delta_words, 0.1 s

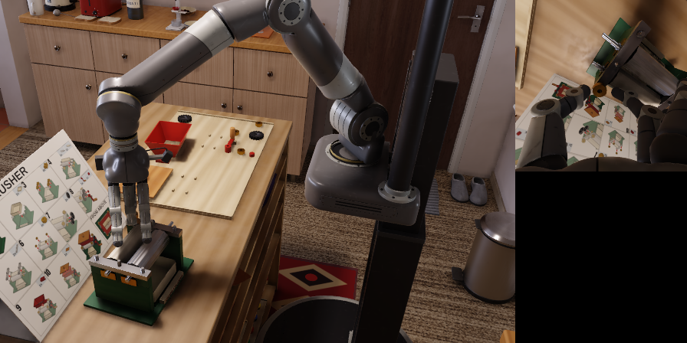R -268 727 967, 0 100 0, 23 0 -97, 37, tips 0 -31 176, 30 124 157, 0 29 178, -30 123 158. Base. Camera 877, 2 53 85, 100 -4 0

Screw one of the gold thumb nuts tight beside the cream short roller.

R right 1 down 3 ccw 20 close 1t500500500i500500500m500500500r500502498 B500500500
